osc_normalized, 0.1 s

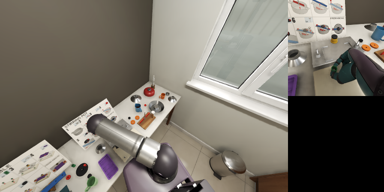R 394 167 59, 14 48 -87, 96 -26 1, 7, tips 15 32 124, 15 62 125, 7 45 63, -10 43 56, -22 42 51. Base. Camera 15 118 989, 63 -32 -71, -46 -89 0

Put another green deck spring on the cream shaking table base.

[0.000, 0.000, 0.000, 0.000, 0.000, 0.000, 0.88, -0.003, -0.044, 0.010, -0.003, 0.041, 0.010, 0.000, 0.000, 0.000, 0.000, 0.000, 0.000, 0.000, 0.000, 0.000, 0.000, 0.000, 0.000]
